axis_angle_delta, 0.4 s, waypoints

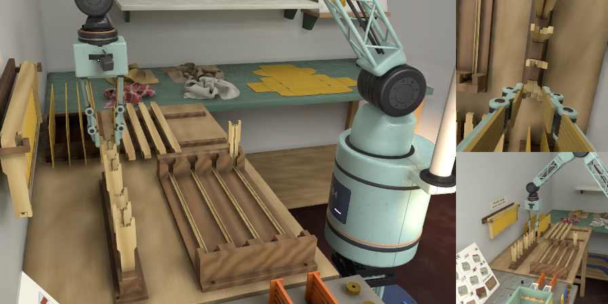R 800 -6 158, 0 0 -100, 99 10 0, 34. Base. Camera 743 1097 621, -21 -88 -42, -98 21 4

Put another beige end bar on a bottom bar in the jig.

position: 0.0 0.0 3.4; gripper: 0.0
base: 0.0 0.0 0.0
